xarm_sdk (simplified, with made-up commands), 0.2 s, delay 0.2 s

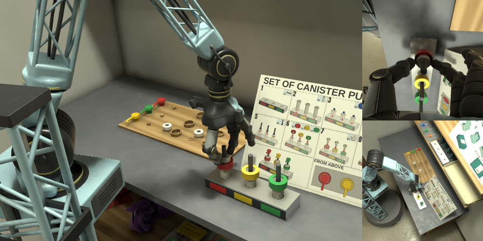R 366 -332 968, 1 0 -100, 95 -32 1, 36, tips 0 -29 176, 30 95 176, 0 30 178, -30 96 176. Camera -602 -660 1637, 80 37 -48, 37 -92 -10
arm.set_servo_cartesian([365.9, -332.1, 968.1, 179.6, -0.1, 71.5])
arm.set_gripper_position(198)
arm.move_thumb(0.0, -29.0, 175.5)
arm.move_index(30.3, 95.1, 176.0)
arm.move_middle(0.0, 29.8, 177.7)
arm.move_ring(-30.3, 95.7, 175.9)

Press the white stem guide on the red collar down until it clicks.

arm.set_servo_cartesian([366.0, -332.2, 973.0, 179.6, -0.1, 71.5])
arm.set_gripper_position(166)
arm.move_thumb(0.0, -24.9, 175.6)
arm.move_index(30.3, 125.1, 157.0)
arm.move_middle(0.0, 25.6, 177.8)
arm.move_ring(-30.3, 124.7, 156.9)
